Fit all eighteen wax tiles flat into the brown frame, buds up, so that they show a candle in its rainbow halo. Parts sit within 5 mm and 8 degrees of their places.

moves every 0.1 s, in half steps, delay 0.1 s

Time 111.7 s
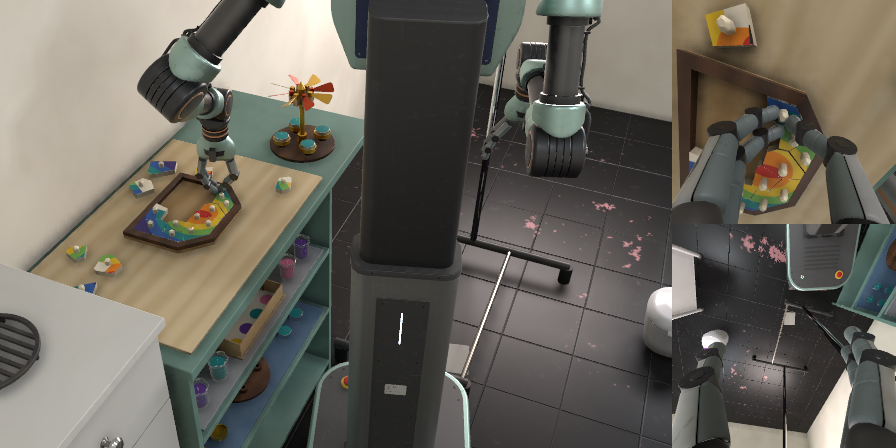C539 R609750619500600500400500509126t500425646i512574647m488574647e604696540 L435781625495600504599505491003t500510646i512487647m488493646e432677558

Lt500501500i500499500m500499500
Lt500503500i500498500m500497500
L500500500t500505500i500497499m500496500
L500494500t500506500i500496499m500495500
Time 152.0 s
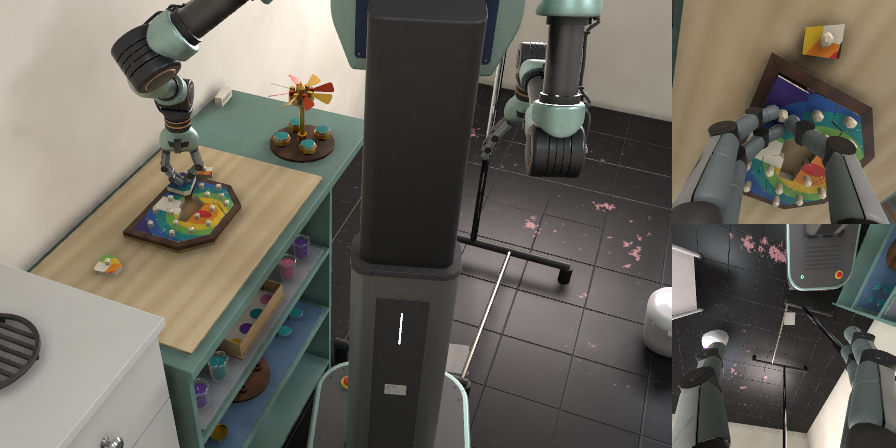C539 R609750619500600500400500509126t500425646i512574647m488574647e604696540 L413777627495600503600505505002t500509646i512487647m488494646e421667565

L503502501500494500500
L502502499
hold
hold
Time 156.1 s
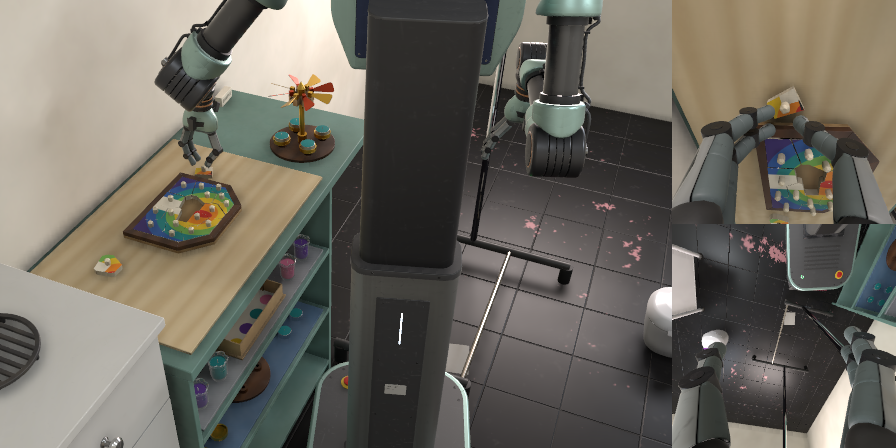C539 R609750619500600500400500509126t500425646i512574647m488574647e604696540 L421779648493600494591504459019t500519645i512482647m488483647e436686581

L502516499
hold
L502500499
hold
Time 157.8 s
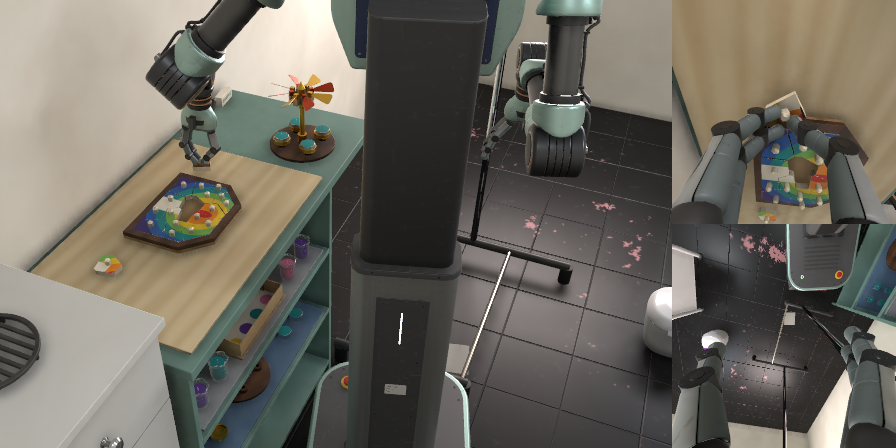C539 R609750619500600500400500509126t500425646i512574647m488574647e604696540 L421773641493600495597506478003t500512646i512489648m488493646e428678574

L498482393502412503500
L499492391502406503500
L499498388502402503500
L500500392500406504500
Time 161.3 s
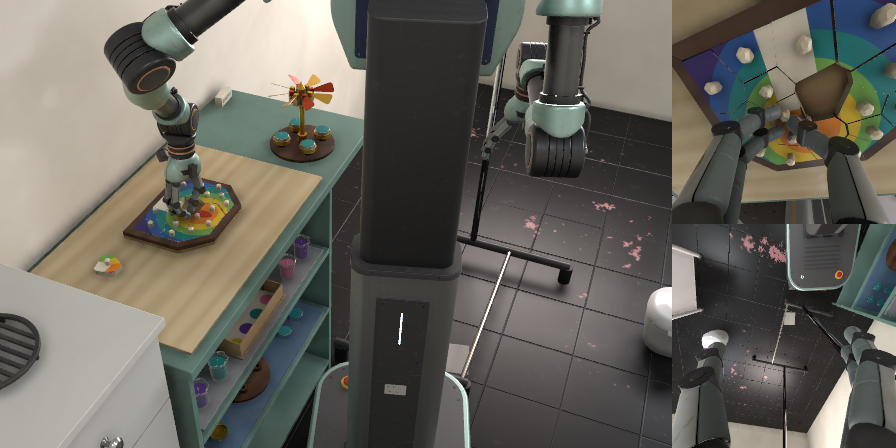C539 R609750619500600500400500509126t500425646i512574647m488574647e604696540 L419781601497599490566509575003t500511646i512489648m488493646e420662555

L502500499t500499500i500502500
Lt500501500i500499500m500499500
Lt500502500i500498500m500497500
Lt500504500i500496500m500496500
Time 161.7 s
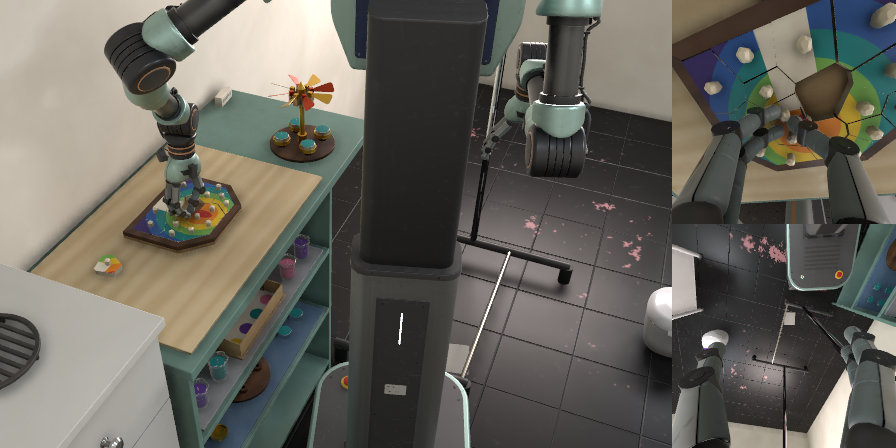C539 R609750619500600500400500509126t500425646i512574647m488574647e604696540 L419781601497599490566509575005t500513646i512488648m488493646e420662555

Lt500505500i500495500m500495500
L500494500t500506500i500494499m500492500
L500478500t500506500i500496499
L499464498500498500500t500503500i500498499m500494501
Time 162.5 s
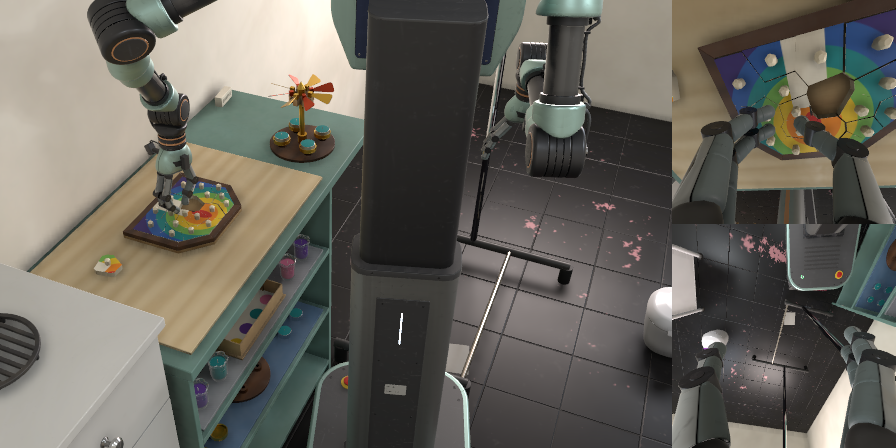C539 R609750619500600500400500509126t500425646i512574647m488574647e604696540 L412774597500599489551509585019t500519646i512482647m488483647e411647563

L404496439499420494500
L410498431500418493500
L424498418501418494500
L433498403501414494500
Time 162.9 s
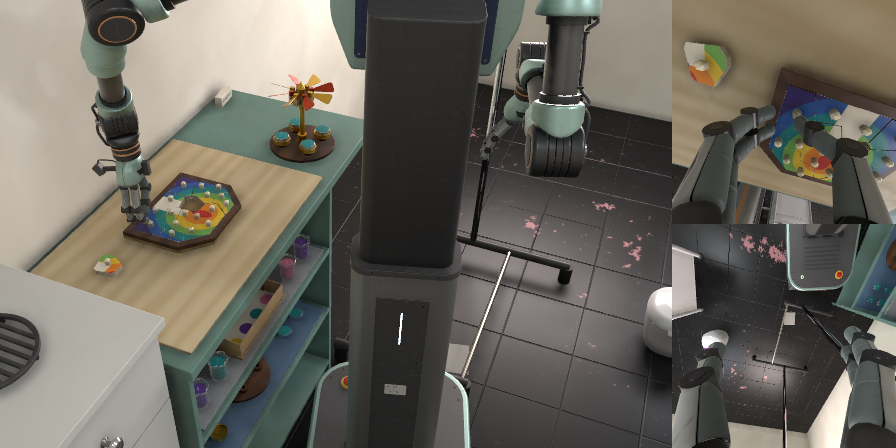C539 R608750619500600500400500509126t500425646i512574647m488574647e604696540 L394773584511599492498509600019t500519646i512483647m488483647e410643563

L445498395501414494500
L460502405503426493500
L472508423502444496500
L485514453502464499500
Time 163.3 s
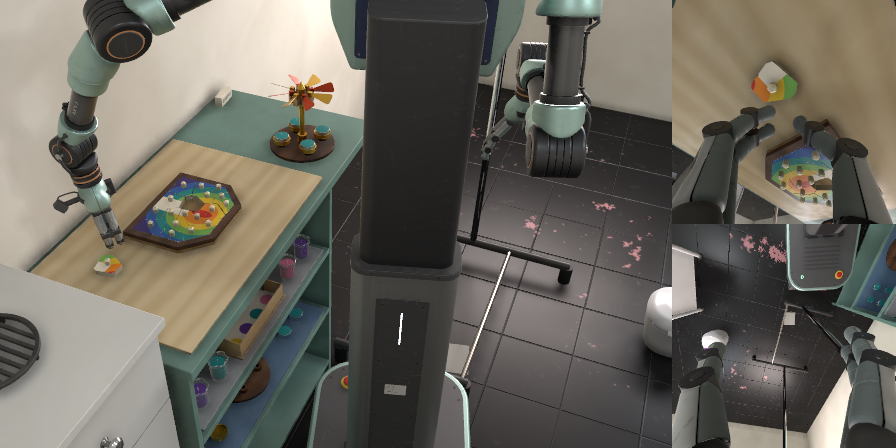C539 R609750619500600500400500509126t500425646i512574647m488574647e604696540 L384774564517599501449508586019t500519646i512483647m488483647e415648554

L496518479500482500500
L501514494
L502508499
L501502502500500500500
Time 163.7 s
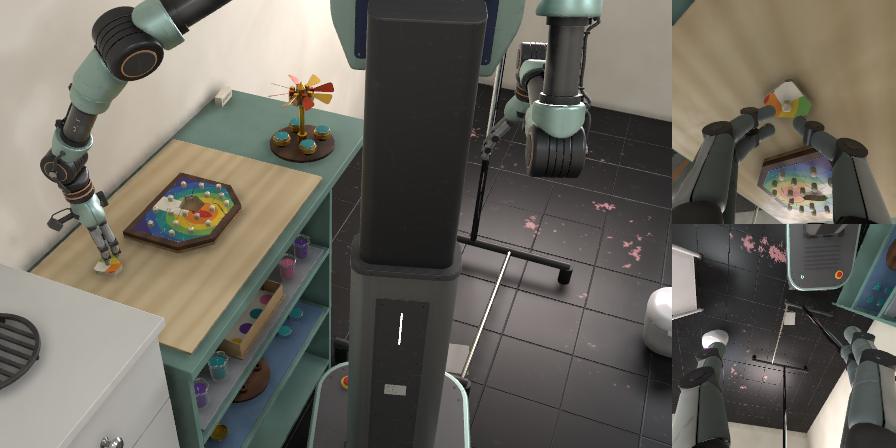C539 R609750619500600500400500509126t500425646i512574647m488574647e604696540 L383777561517598502442508581019t500519646i512483647m488483647e417654552

L503500501
hold
hold
hold
L501510502
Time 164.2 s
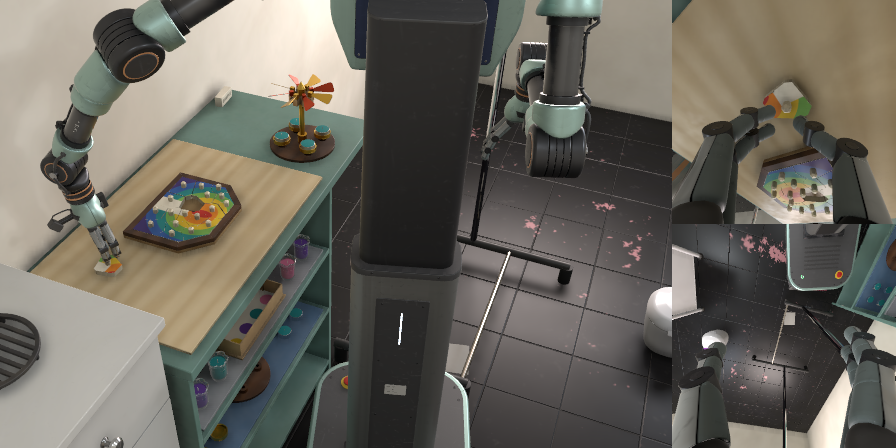C539 R609750619500600500400500509126t500425646i512574647m488574647e604696540 L384778561517598502442508581019t500519646i512483647m488483647e418654552

L501522502
L503522501
L503516501
hold
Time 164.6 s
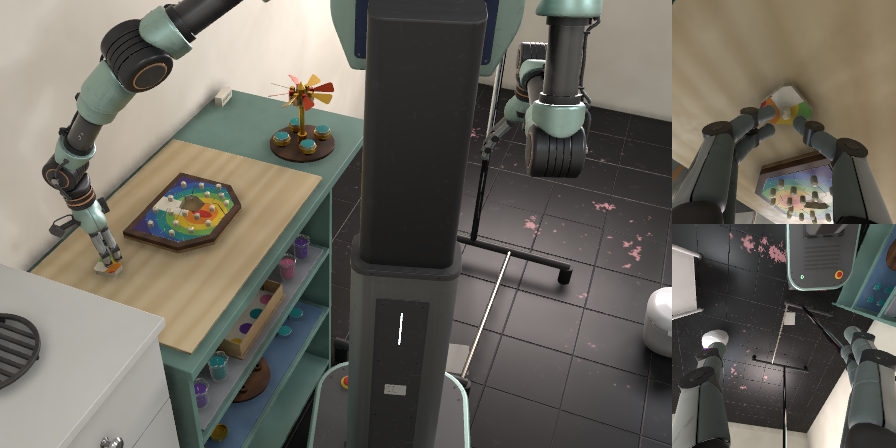C539 R609750619500600500400500509126t500425646i512574647m488574647e604696540 L384782562517598502442508581019t500519646i512483647m488483647e420660553

L503502501
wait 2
Lt500495500i500505500m500505500
L501500502i500506500
Lt500495500i500506500m500506500
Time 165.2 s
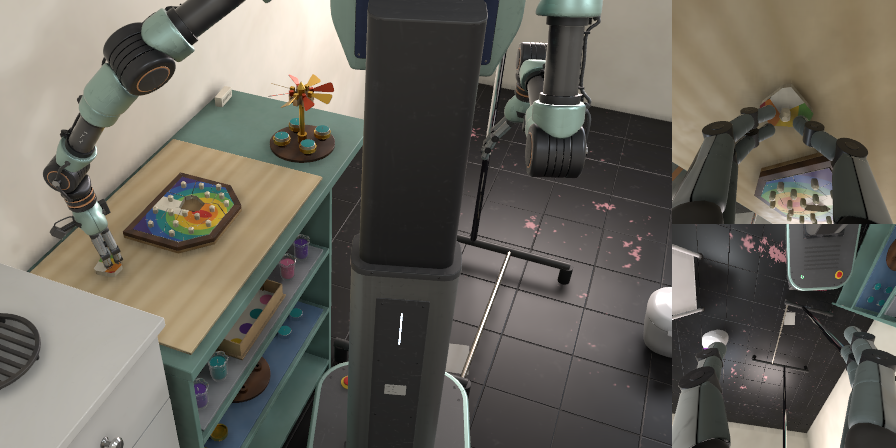C539 R609750619500600500400500509126t500425646i512574647m488574647e604696540 L384782562517598502442508581015t500517646i512484647m488484647e421661554

Lt500495500i500506500m500506500
L502496499t500495500i500506500m500506500
L502492499t500499500i500502500m500506500
L500480500i500501499m500506500
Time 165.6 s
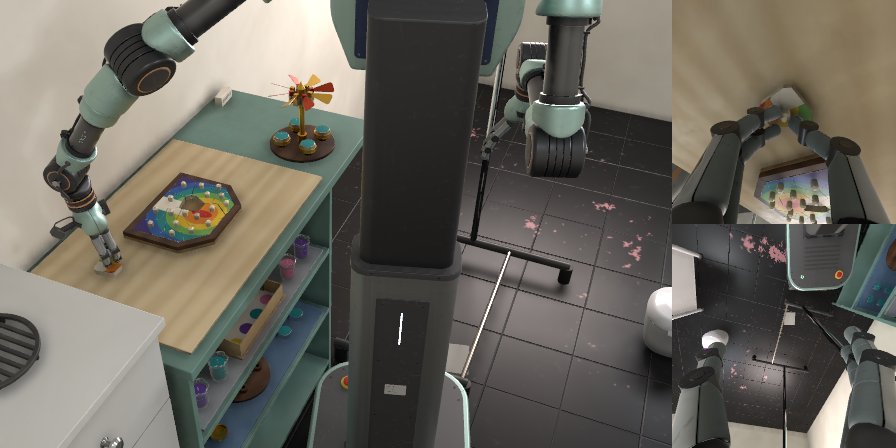C539 R609750619500600500400500509126t500425646i512574647m488574647e604696540 L384782562517598502442508581005t500513646i512489648m488491647e421661554

L501468502500502500500t500495498i500506498m500502499
L498458508500512500500
L497456518500526500500t500494498i500506498m500500499
L491460536500554500500
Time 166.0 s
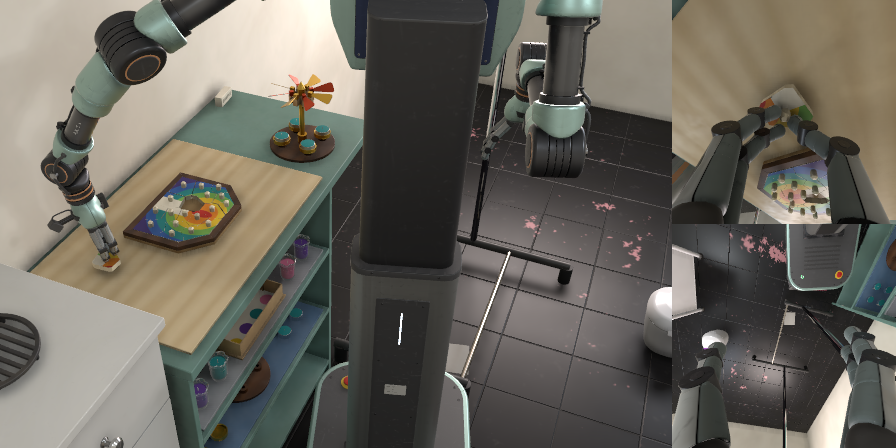C539 R609750619500600500400500509126t500425646i512574647m488574647e604696540 L383776563517598501447508584003t500512646i512489648m488494646e416651554

L487470548498578501500
L483482557498592501500
L483492560498596501500
L483496560500598500500
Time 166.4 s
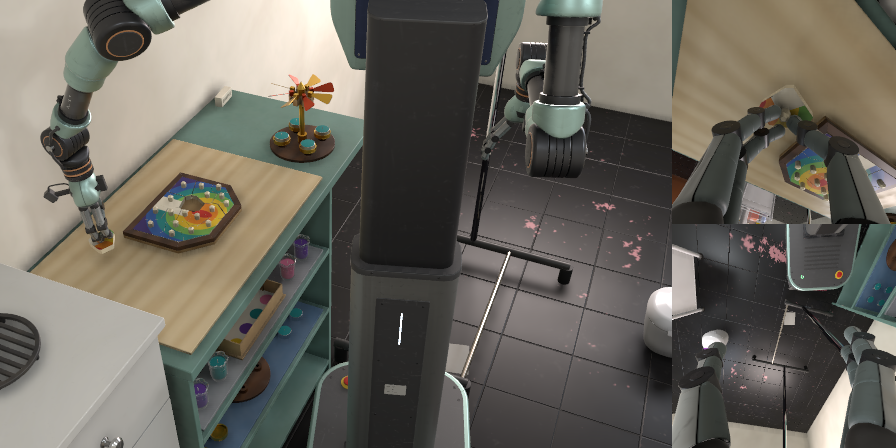C539 R609750619500600500400500509126t500425646i512574647m488574647e604696540 L380771572515599491498509600003t500511646i512489648m488494646e412647561

L487498555498596501500
L490498553498594501500
L490498553499596503500
L491496550501596502500
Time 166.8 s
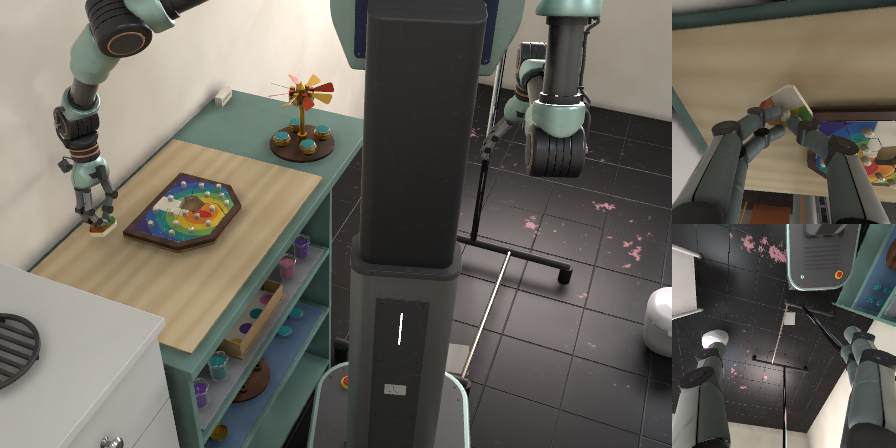C539 R609750619500600500400500509126t500425646i512574647m488574647e604696540 L377771583505598483562510578003t500511646i512489648m488494646e411649566

L495498550501598502500
L498498546501596502500
L501498544501598502500
L505498542501596502500
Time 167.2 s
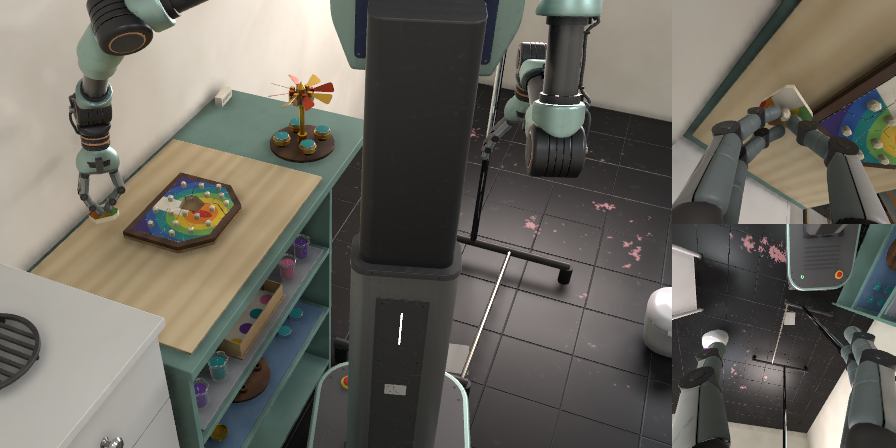C539 R609750619500600500400500509126t500425646i512574647m488574647e604696540 L375771593493599484597510521003t500511646i512489648m488494646e411649568

L508498540501598502500
L509498534501596502500
L513496532501598502500
L516496530500598500500
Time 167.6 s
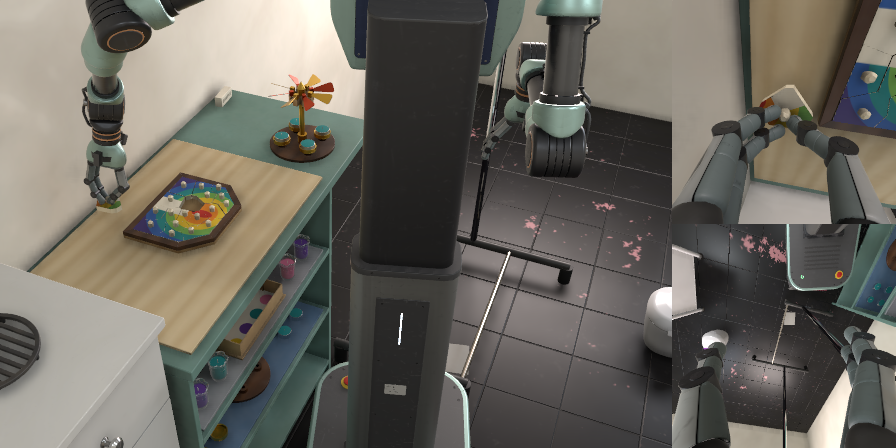C539 R609750619500600500400500509126t500425646i512574647m488574647e604696540 L376771602484598493588512454003t500511646i512489648m488494646e410648568

L519498528500598500500
L524498523500596500500
L527498521503596501500
L529498520502596499500
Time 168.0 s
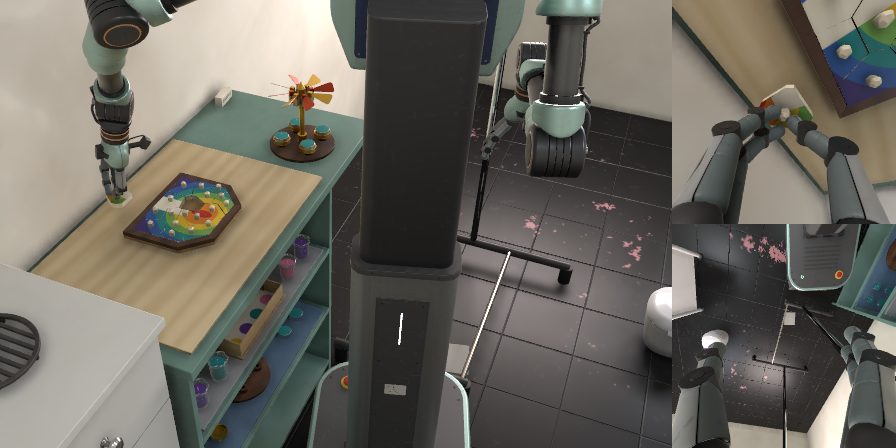C539 R609750619500600500400500509126t500425646i512574647m488574647e604696540 L380771608483598505539512408003t500511646i512489648m488494646e410645568

L532498518502594499500
L533496515500590500500
L533496512500586500500
L535498511500584500500
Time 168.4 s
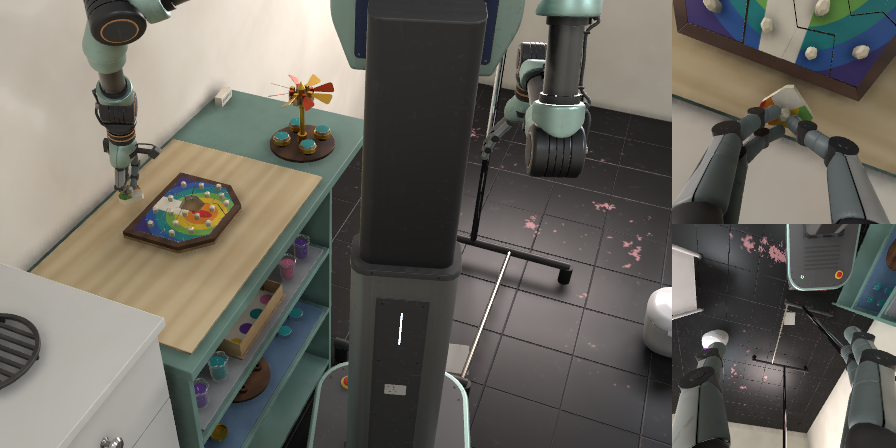C539 R609750619500600500400500509126t500425646i512574647m488574647e604696540 L386771611491598515475512404003t500511646i512489648m488494646e409644568

L539498509502582499500
L540498508502586499500
L544498506500588500500
L548498506500592500500
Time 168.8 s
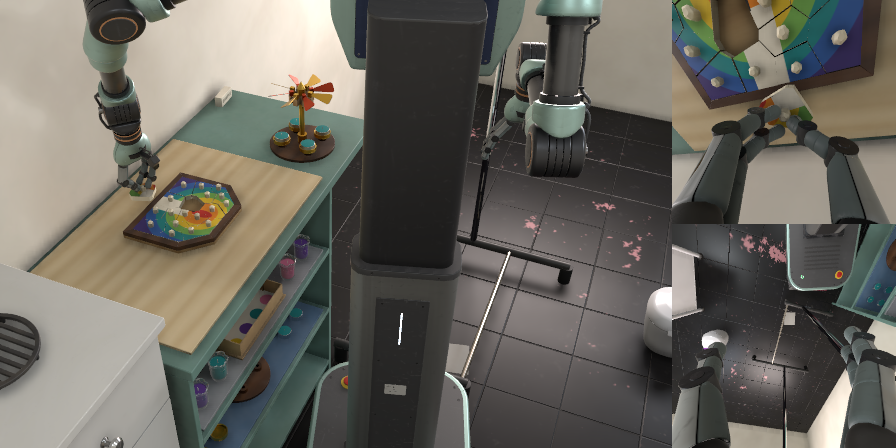C539 R609750619500600500400500509126t500425646i512574647m488574647e604696540 L393771613501598518426513434003t500511646i512489648m488494646e409644568

L554498507499598498500
L555498506499598498500t500496499i500507497
L559498504499600498500
L558498502500598500500
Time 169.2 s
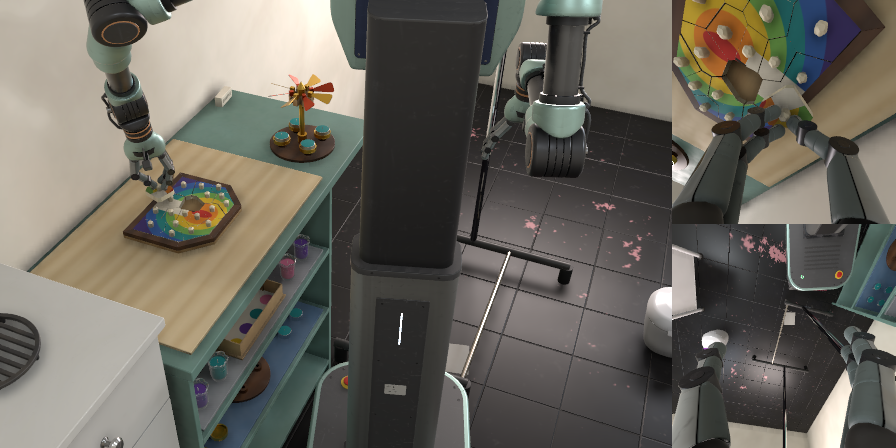C539 R609750619500600500400500509126t500425646i512574647m488574647e604696540 L405771615513598513401514495003t500512646i512489648m488494646e410646568

L562498502500598500500
L560498503500594500500
L550504502498578501500
L539512499498562501500
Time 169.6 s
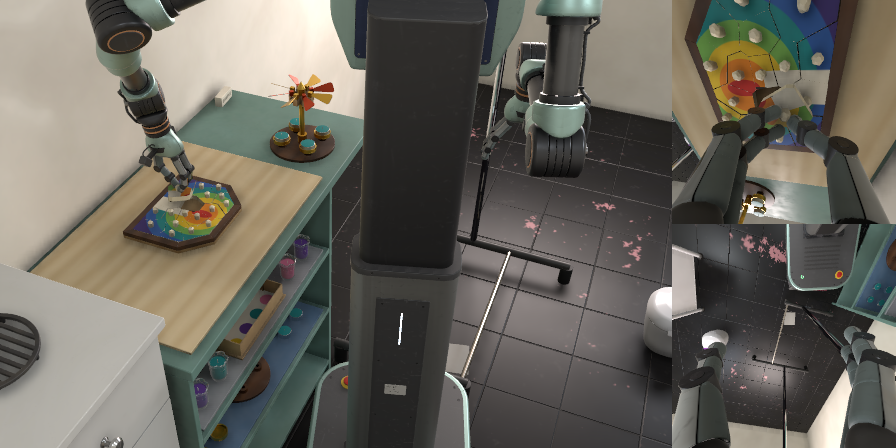C539 R609750619500600500400500509126t500425646i512574647m488574647e604696540 L416771615518598501419514557003t500512646i512489648m488494646e412651566

L523520500500538500500
L512522500500518500500
L506520499500506500500
L503510498
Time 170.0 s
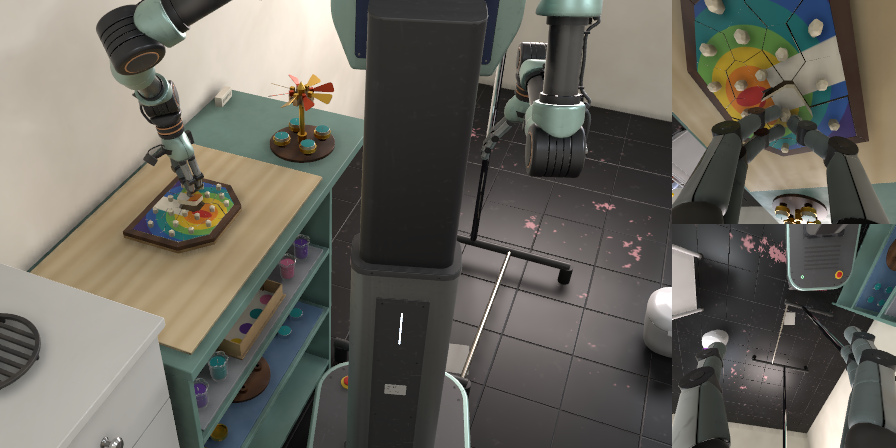C539 R609750619500600500400500509126t500425646i512574647m488574647e604696540 L421776615518598496436514575003t500512646i512489648m488494646e417660564

L502504499
hold
hold
hold
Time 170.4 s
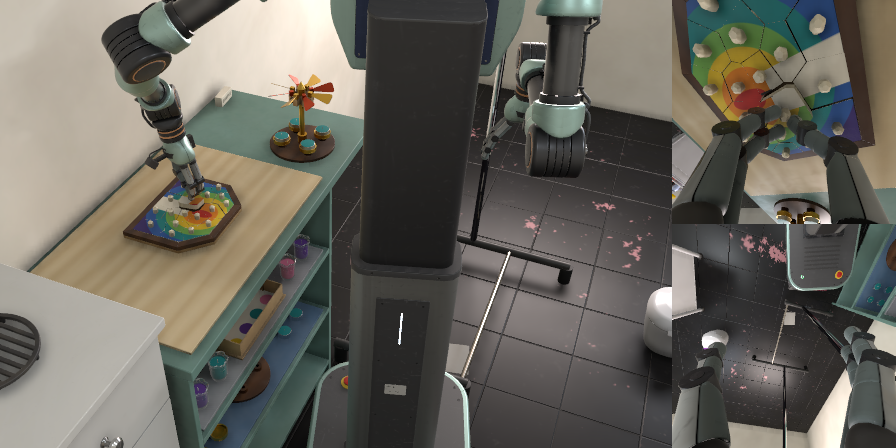C539 R609750619500600500400500509126t500425646i512574647m488574647e604696540 L421777615518598496436515575003t500512646i512489648m488494646e417661563

L502498496503496501500
L503498493504492502500
L503500493503492501500
L503502498
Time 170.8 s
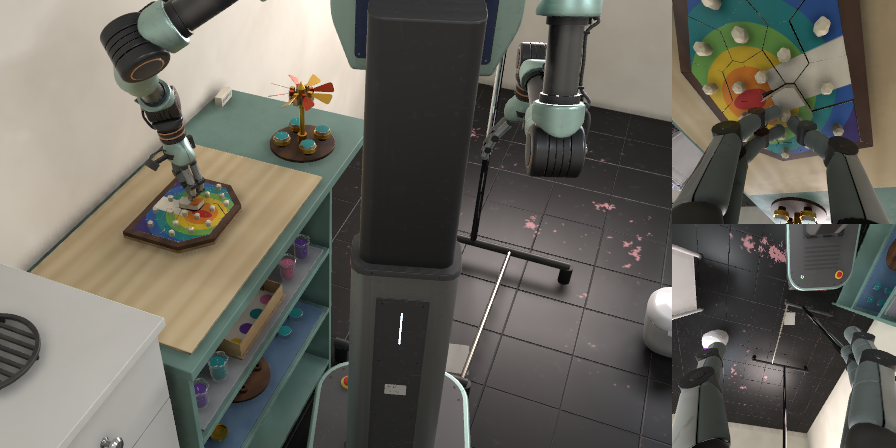C539 R609750619500600500400500509126t500425646i512574647m488574647e604696540 L421777614517598499433513573003t500512646i512489648m488494646e417660562

hold
hold
L500498500
hold
hold
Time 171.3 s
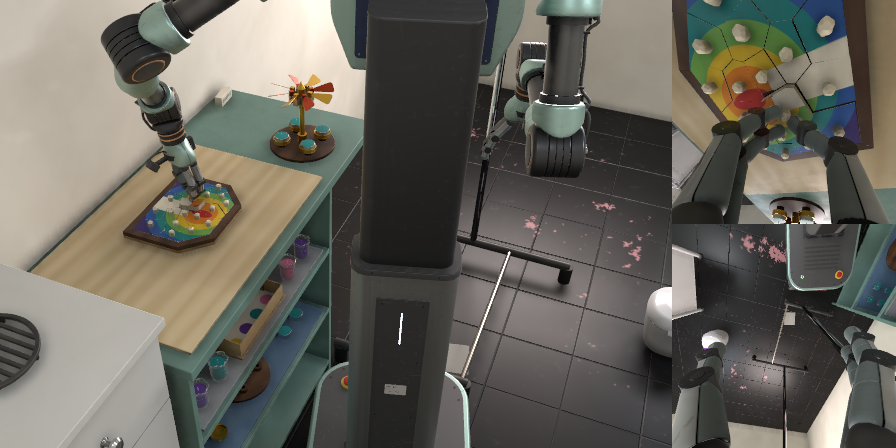C539 R609750619500600500400500509126t500425646i512574647m488574647e604696540 L421778614518598499432513572003t500512646i512489648m488494646e417661562

L502502499501500502500
L502508499
L502514499501500502500
L502512499
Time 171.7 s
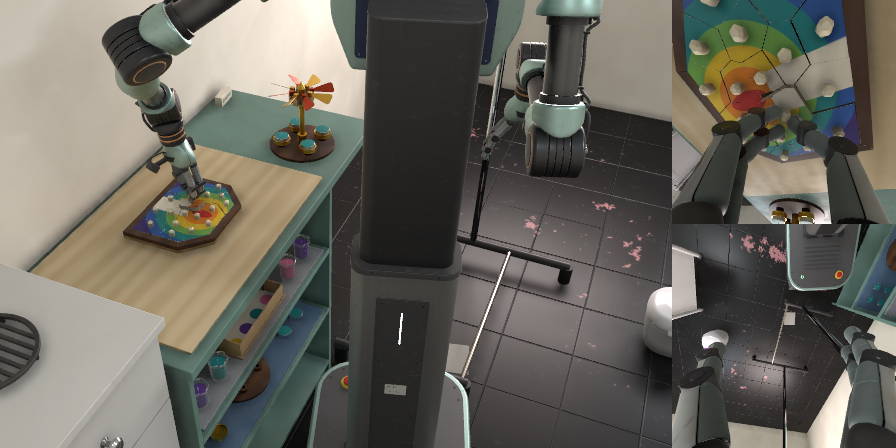C539 R609750619500600500400500509126t500425646i512574647m488574647e604696540 L421779614517599499432512572003t500512646i512489648m488494646e419663562

L502508499
hold
hold
hold
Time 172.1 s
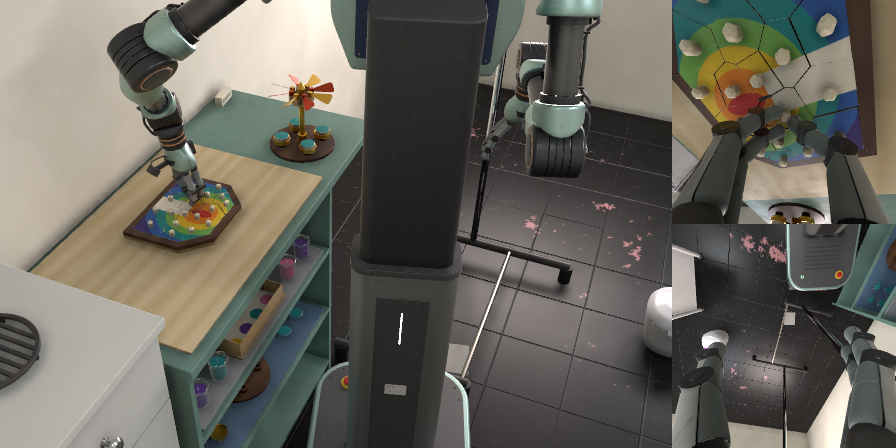C539 R609750619500600500400500509126t500425646i512574647m488574647e604696540 L421781614517599500432512573003t500512646i512489648m488494646e420664561

Lt500497499i500505498
L503500501t500499500i500502500
Lt500501500i500499500m500499500
L502500499t500503500i500498500m500497500
L502498499t500504500i500497499m500496500
L502494499t500505500i500496499m500495500
L502480499t500508500i500494500m500491501
L504466500t500505500i500496500
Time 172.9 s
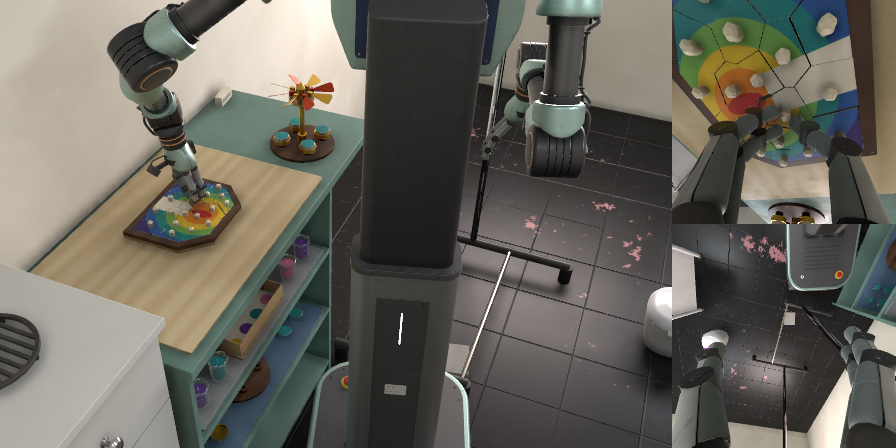C539 R609750619500600500400500509126t500425646i512574647m488574647e604696540 L421780614517599500432512573011t500516646i512485647m488490646e419663562

L517460501t500502499m500494500
L540460504i500500499m500497500
L578452508
L611444512m500499500
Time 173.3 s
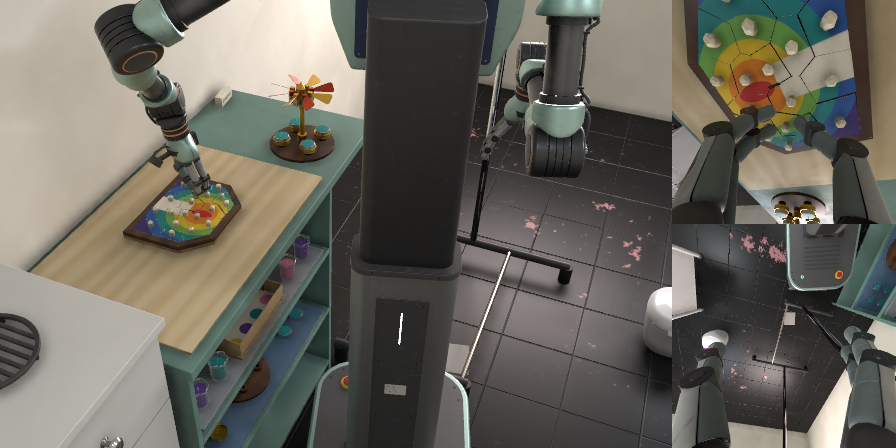C539 R609750619500600500400500509126t500425646i512574647m488574647e604696540 L426773615516599500432512573019t500519645i512483647m488483646e413653564

L634442512
L639444513
L639446513
L632448513
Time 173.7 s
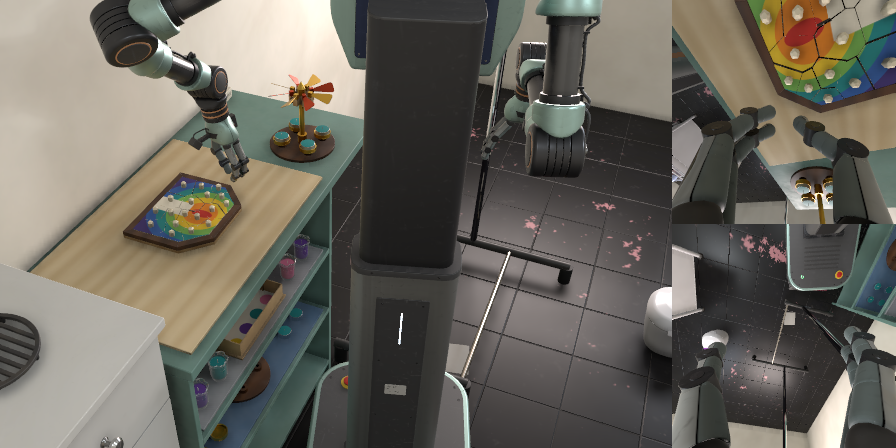C539 R609750619500600500400500509126t500425646i512574647m488574647e604696540 L452761617516599500432511573019t500519645i512483647m488483646e417658559

L612454511
L588464509
L554480504
L528490504
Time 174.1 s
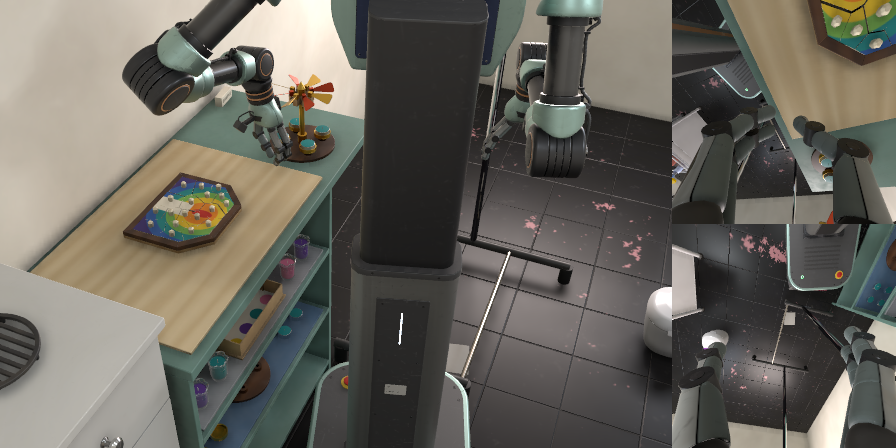C539 R609750619500600500400500509126t500425646i512574647m488574647e604696540 L474753620516599500432511572019t500519645i512483647m488483646e433674550

L510496501
hold
hold
hold
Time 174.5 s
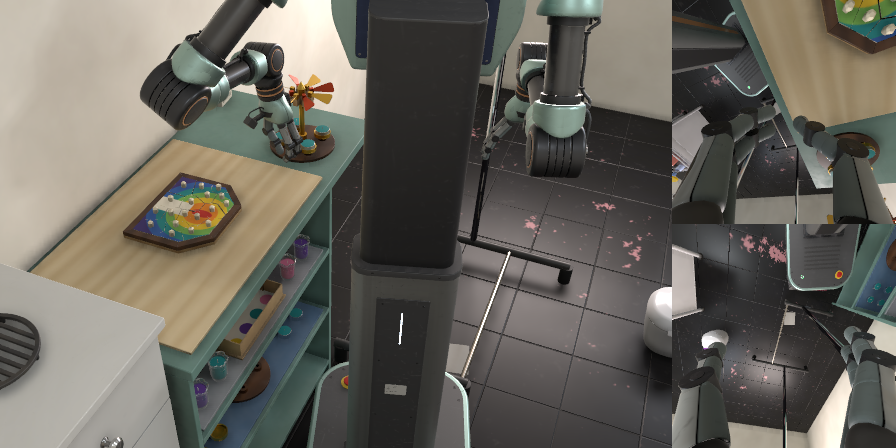C539 R609750619500600500400500509126t500425646i512574647m488574647e604696540 L476752620517599500432512573019t500519645i512483647m488483646e435676549

hold
hold
hold
hold
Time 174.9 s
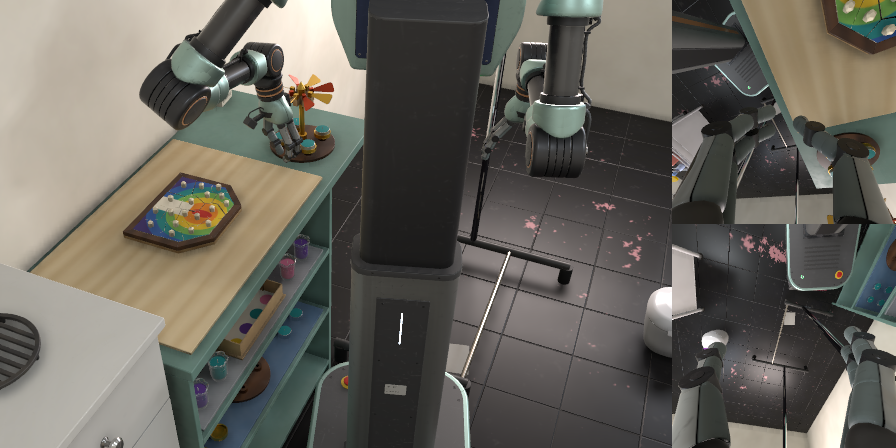C539 R609750619500600500400500509126t500425646i512574647m488574647e604696540 L476752620517599500432512573019t500519645i512483647m488483646e435676549

hold
hold
hold
hold
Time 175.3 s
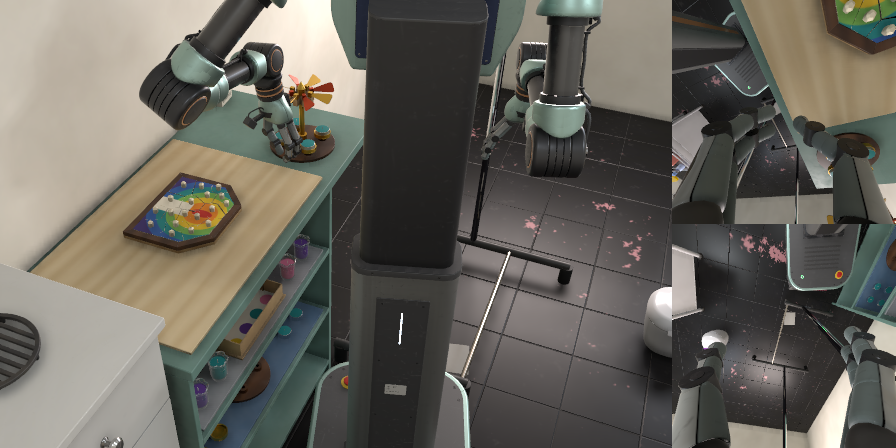C539 R609750619500600500400500509126t500425646i512574647m488574647e604696540 L476752620517599499432512573019t500519645i512483647m488483646e435676549

hold
hold
hold
hold
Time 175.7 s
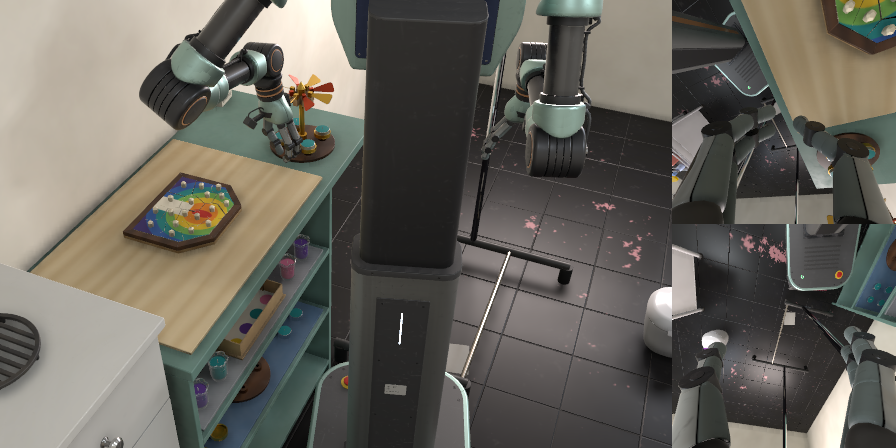C539 R609750619500600500400500509126t500425646i512574647m488574647e604696540 L476752620517599500432512573019t500519645i512483647m488483646e435676549

done
